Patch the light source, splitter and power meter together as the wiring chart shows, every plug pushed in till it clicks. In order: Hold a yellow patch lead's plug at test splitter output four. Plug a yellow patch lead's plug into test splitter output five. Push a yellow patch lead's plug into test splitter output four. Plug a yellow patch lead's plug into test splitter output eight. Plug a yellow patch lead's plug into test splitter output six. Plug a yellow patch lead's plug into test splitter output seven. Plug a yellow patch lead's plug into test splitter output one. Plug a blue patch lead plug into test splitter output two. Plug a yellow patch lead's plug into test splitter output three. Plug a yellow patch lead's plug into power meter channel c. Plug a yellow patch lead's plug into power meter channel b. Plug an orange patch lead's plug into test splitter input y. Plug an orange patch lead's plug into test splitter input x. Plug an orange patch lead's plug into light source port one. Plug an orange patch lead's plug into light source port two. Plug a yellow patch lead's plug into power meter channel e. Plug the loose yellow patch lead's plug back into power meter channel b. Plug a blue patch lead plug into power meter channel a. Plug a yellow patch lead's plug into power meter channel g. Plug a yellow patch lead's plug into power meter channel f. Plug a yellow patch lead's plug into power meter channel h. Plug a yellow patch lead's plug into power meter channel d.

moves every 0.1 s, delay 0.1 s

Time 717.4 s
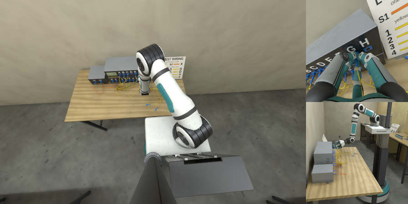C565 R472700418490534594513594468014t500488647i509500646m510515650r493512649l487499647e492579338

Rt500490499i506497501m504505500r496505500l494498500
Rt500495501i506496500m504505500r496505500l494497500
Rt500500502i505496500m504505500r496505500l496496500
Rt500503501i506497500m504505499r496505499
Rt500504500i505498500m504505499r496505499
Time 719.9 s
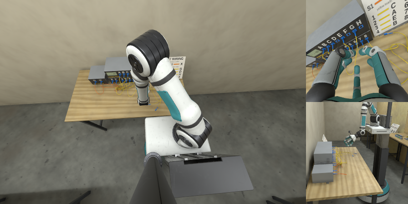C565 R473687378491554584514584447047t500482647i521493646m523531646r478531647l478494647e492552314

hold
R501499500
R503498497t500488500i530490507m502503498r497503498l471490507
R510496489499502499500t500479494i589471485m500500494r500500494l411471485
R518493480497505497500t500486490i586472480m498497491r502497490l415472480
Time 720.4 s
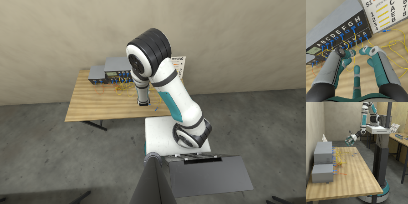C565 R474687376491556582515582445050t500479647i527491649m523531646r477531646l472492649e492551313

R526493473495512496500t500497487m496494489r505494488
R533496472493520496500t500505492m495493492r505493492
R536505481491526497500t500508496m494492496r506492496
R536514492490529498500m494491499r506492499
R533519500491530501500m497495499r503495499
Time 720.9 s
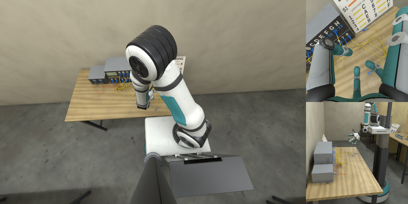C565 R488686365516564575502575434043t500471633i612463630m517524633r483523633l391465633e494545306

R530520505492530503500t500503500m496495500r503495500
R528520506492530504500t500503500r502497500
R527519506493530505500t500504500m498498500
R526518505494529507500t500502499m499499499
R526517506494529508500t500504498i499501501m498498498r502498498l498499498
